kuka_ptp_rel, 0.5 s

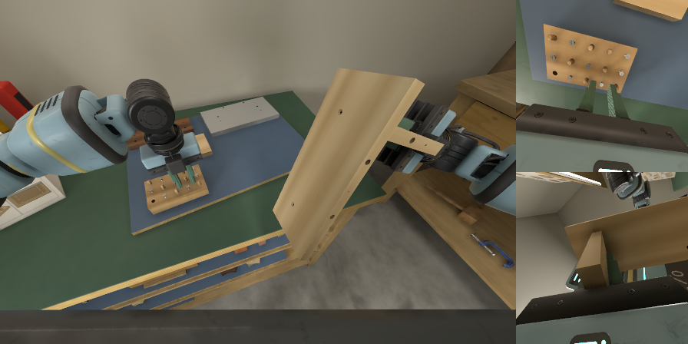R joints 91 66 -74 109 17 64 0, 423 -174 293, -18 90 41, -37 32 -87, 18. L joints 102 40 -74 107 81 -99 91, 485 184 79, 1 1 -100, 44 -90 0, 22. Torso joints 415. Base. Head 0 50. Camera 187 0 467, 64 0 -77, 0 -100 0

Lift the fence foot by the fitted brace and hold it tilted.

R: PTP_REL {A1 -0.66, A2 0.02, A3 0.10, A4 0.00, A5 0.57, A6 0.41, A7 -0.78}
R: GRIP(0.0)
L: PTP_REL {A1 -0.46, A2 0.17, A3 -0.16, A4 0.40, A5 -0.39, A6 0.32, A7 0.20}
